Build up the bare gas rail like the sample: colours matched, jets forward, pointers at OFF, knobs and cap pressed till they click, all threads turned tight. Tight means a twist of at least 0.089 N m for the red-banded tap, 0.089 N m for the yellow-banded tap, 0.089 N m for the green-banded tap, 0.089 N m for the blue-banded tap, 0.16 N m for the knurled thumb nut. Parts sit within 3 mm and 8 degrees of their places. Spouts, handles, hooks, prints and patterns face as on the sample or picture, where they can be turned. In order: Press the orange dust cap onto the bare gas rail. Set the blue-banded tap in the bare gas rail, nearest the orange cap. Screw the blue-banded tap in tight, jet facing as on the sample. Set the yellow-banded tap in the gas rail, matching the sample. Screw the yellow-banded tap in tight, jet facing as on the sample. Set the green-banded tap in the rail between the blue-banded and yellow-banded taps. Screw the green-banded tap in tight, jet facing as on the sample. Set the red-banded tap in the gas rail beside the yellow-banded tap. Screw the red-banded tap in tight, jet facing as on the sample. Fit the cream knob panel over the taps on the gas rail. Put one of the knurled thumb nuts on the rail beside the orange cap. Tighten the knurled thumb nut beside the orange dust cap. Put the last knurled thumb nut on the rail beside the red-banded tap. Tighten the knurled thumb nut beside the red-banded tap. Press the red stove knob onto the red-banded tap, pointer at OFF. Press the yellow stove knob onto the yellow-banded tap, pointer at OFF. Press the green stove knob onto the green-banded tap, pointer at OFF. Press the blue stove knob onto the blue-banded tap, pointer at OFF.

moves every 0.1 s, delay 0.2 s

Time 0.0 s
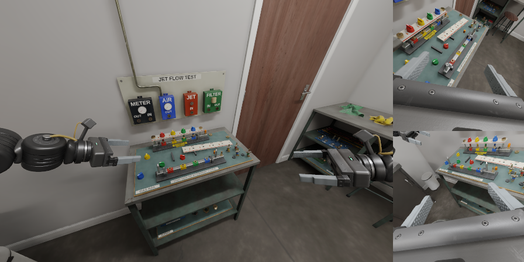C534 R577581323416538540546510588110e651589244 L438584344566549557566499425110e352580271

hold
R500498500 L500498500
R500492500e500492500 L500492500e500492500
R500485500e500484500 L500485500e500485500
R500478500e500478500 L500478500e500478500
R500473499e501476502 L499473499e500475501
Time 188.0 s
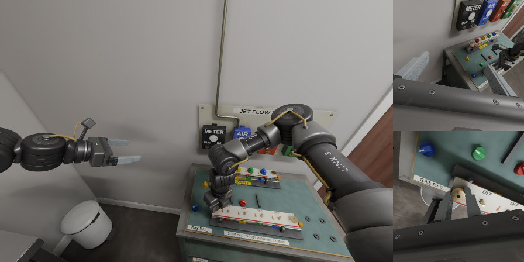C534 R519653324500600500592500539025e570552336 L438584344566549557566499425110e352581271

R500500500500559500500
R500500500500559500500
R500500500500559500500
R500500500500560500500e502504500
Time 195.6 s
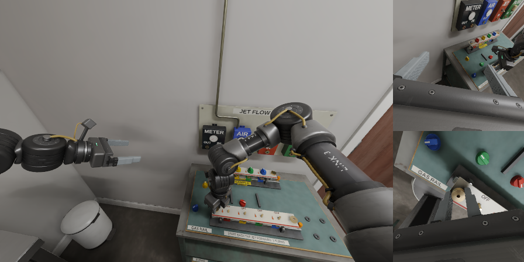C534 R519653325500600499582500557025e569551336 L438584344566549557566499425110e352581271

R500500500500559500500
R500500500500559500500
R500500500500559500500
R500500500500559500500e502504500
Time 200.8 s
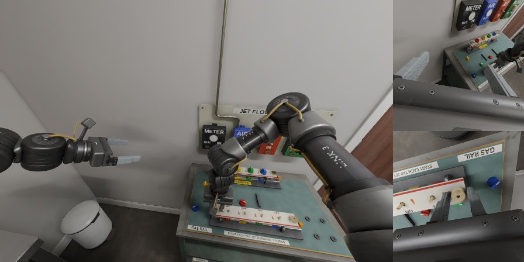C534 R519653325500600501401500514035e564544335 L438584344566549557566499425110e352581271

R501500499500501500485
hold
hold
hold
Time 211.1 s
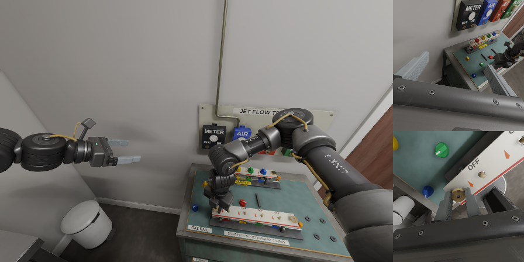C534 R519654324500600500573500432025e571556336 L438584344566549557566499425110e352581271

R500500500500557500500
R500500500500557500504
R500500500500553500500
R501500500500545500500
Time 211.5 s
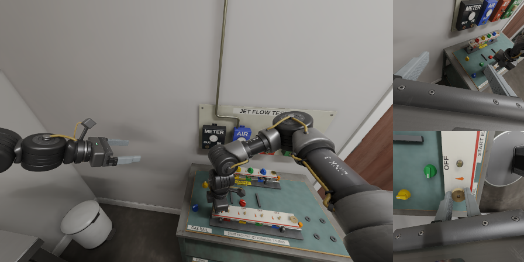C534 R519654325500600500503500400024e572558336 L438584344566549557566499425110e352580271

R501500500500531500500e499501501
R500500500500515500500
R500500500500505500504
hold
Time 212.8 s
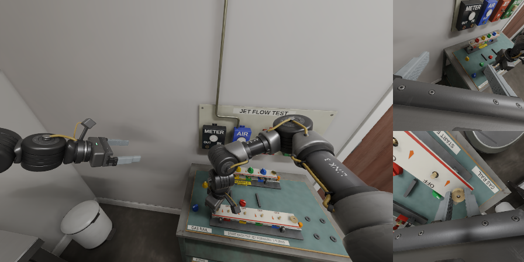C534 R519654324500600500432500427024e573560336 L438584344566549557566499425110e352580271

hold
hold
hold
R500500500500502500511
hold
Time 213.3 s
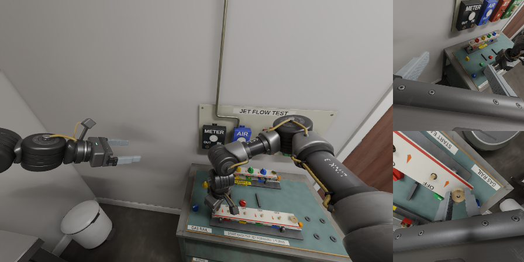C534 R519654325500600500426500433024e573561336 L438584344566549557566499425110e352580271

hold
hold
R501496500e500492500
R502490500e499481500
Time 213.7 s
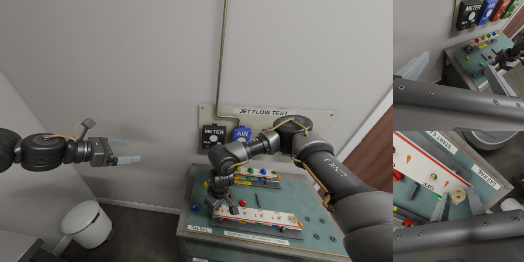C534 R519654325500600500425500433034e573561336 L438584344566549557566499425110e352580271

R509486504500499500493e508476499
R521487510500498500500e522482496
R536493516500496500500e537490492
R548500521500493500500e548496489
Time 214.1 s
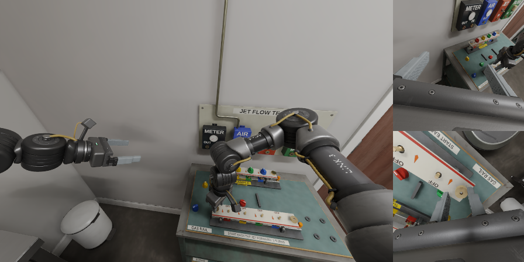C534 R521650326500600500426500433032e574555336 L438585344566549557566499425110e352581271

R554503525500491500500
R554504526500490500500
R550509522500490500500
R542513520500492500500
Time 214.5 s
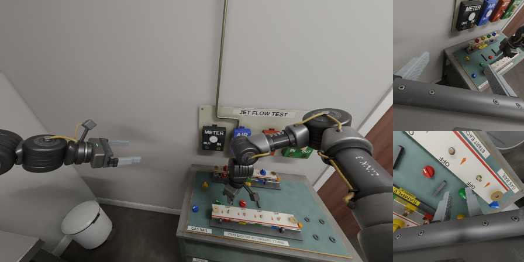C534 R537650333500600501432500427027e591553331 L438585344566549557566499425110e351581270

R532522516500494500500
R521532510
R510532505e500518501
R504526501
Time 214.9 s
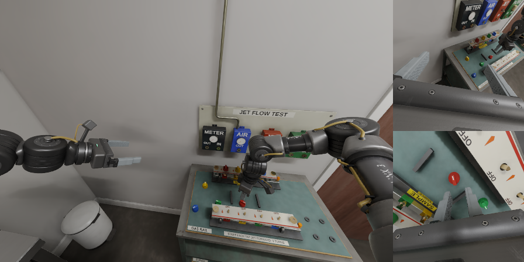C534 R556658342499600500441499419027e606557325 L438586344566549557566499425110e351581271

R501515500
R500506500
hold
hold
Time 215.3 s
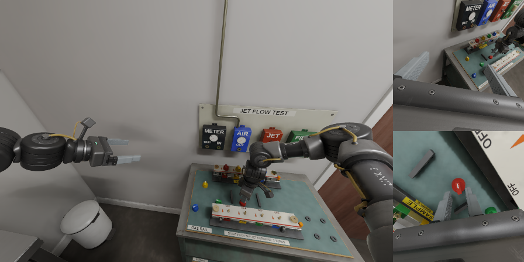C534 R558665343500600500441500419027e606561325 L438584344566549558566499425110e352580271

hold
R499507500500499499500
R499514500
R500516499
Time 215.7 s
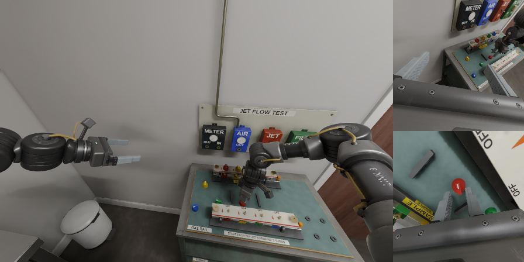C534 R558666343500600500441500419027e606562325 L438584344566549557566499425110e352580271

R500513500
R500509500
R500506500500500500473
hold
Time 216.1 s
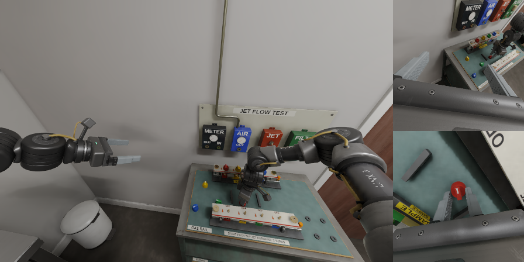C534 R558672343500600500442500419027e604566326 L438584344566549557566499425110e352580271

hold
hold
hold
hold
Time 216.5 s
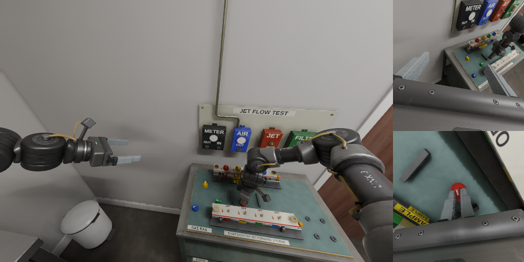C534 R558673343501600500442500419009e604567326 L438584344566549557566499425110e352580271

R500498499
R500492499
R500483500
R499469499500499500500
R496459496500494500500e504470498
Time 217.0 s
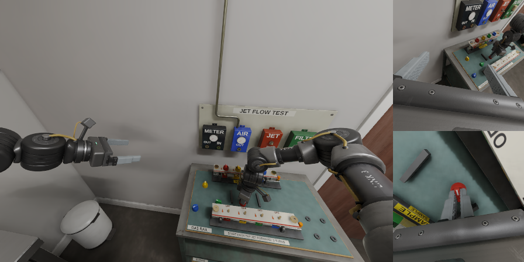C534 R558672342500600500442500419009e604566326 L438584344566549557566499425110e352580271

R491459493500478500500e498468501
R487466490500460500500
R483474487500450500500
R481479485500447500500
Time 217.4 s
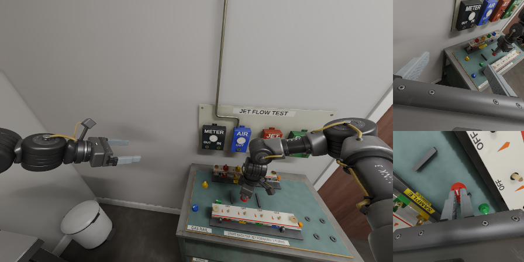C534 R556658341500600501453501412009e605556325 L438585344566549557566499425110e351581271

R480482484500446500500e484482505
R480484484499447500500
R479484483499446500500
R478483483500446500500
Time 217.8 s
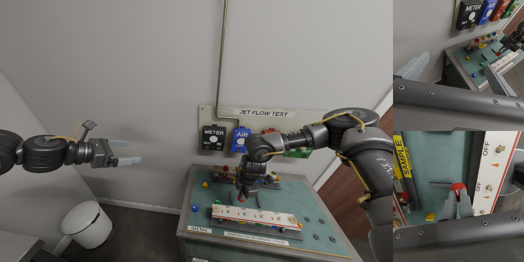C534 R549649335500600501524501403009e601549327 L438585344566549557566499425110e351581271

R479484483500447500500e479484505
R479486483500449500500e477484505
R479495483500460500500
R480506484500474500500
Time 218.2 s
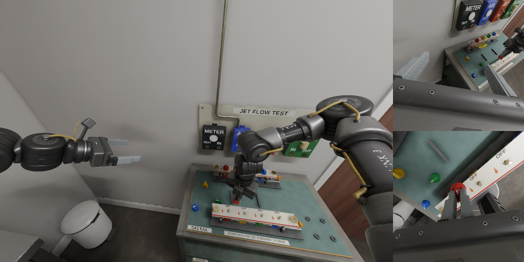C534 R540641329500600500584500446009e593542329 L438584344566549557566499425110e352580271

R487515490500487500500
R495517496
R500512499
hold
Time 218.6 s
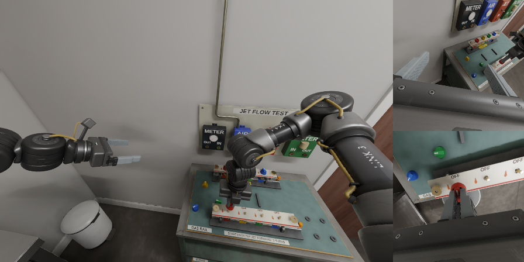C534 R533642323500600500599500486009e584542332 L438584344566549557566499425110e352580271

hold
hold
R500503500
R500508500
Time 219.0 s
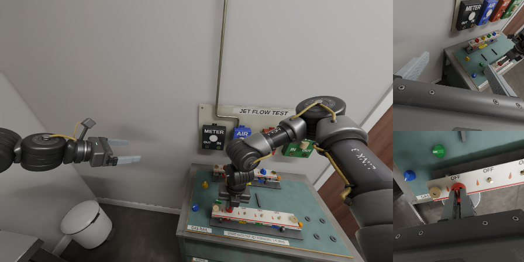C534 R532645322500600500599500486009e583545333 L438584344566549557566499425110e351580271

R500509500
R500508500
R500506499
R500504499
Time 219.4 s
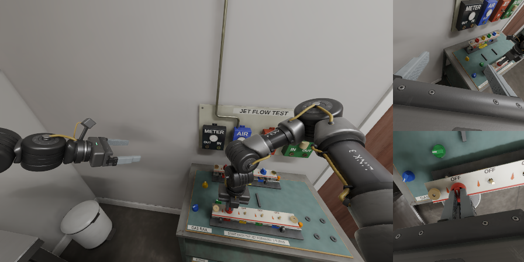C534 R532648322500600500599500486009e583547333 L438584344566549557566499425110e352580271

hold
R500501500499500500500
hold
hold
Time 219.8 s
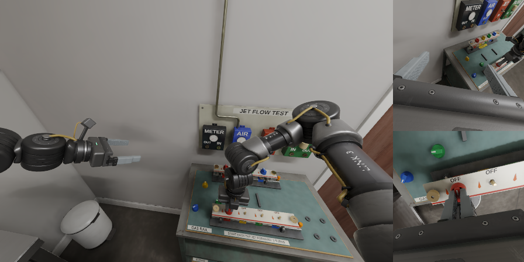C534 R532650322500600500599500486009e583548333 L438584344566549557566499425110e352580271

R500504500
R500507500
R500510500
R500513500
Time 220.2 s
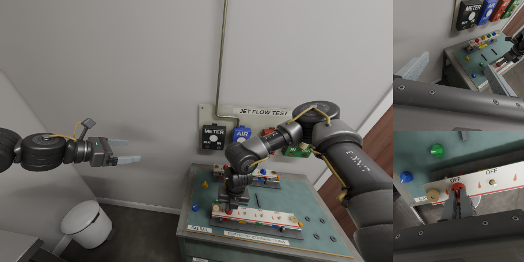C534 R532650323500600500599500486009e583549333 L438584344566549557566499425110e352580271

R500515500
R500517500
R500518500
R500517500
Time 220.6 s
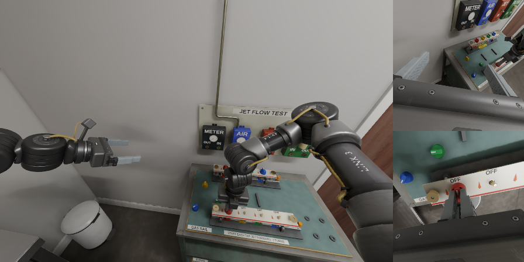C533 R532650324500600501599500486009e583549335 L438584345566549558566499425110e352581272

R500514500
R500509500
R500505500
R500501500
R500499500
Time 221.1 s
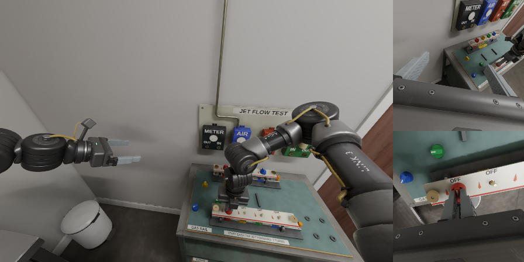C534 R532650323500600500599500486009e583549334 L438584344566549558566499425110e352581272

R500498500
hold
hold
R500498500500500500513
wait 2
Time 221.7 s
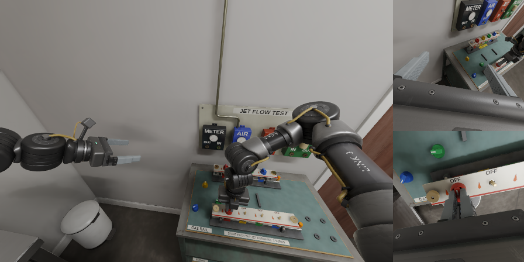C534 R532650322500600500599500486009e583549333 L438584344566549557566499425110e352580271

hold
R500496499e499492500
R500489500e500487499
R497485506
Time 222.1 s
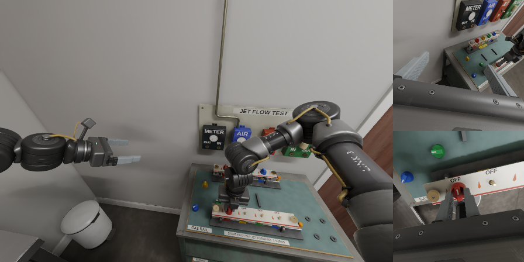C534 R532649323500600500599500486022e583549333 L438584344566549557566499425110e352580271

R492486515
R486495528500500500505
R481510540500501500500
R478522546
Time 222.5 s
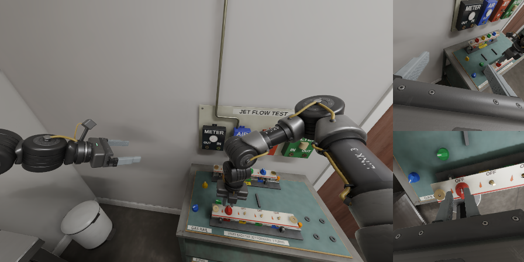C534 R530644327500600500599500486022e583544333 L438585344566549557566499425110e351581271

R476526549
R476526550e467519506
R477526550e464519505
R477525549e461522503
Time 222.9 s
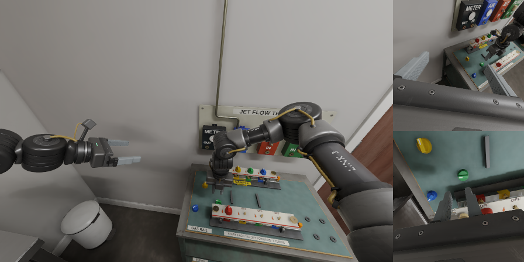C534 R521653345500600499599500485027e574550335 L438585344566549557566499425110e352581271

R478524546501501500500e459524501
R482521537e464522499
R489516524e475516498
R495511511
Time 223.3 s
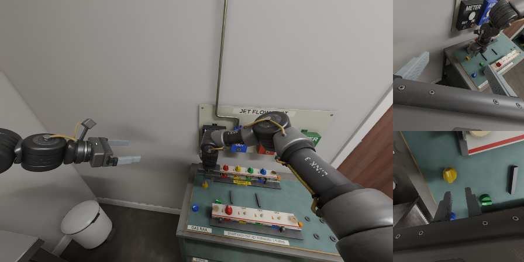C534 R513661363500600499599500485027e558558337 L438584344566549558566499425110e352581271

R499505504
hold
hold
hold
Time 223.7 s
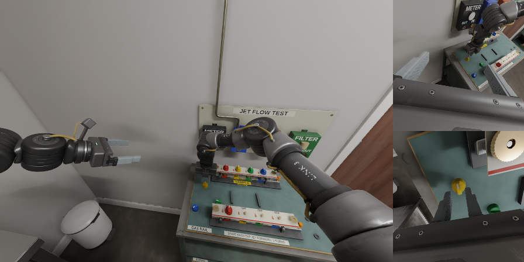C534 R510666369500600500599500484027e551563336 L438584344566549557566499425110e352580271

R500508500
R500514499500499500500
R500517499
R500513500
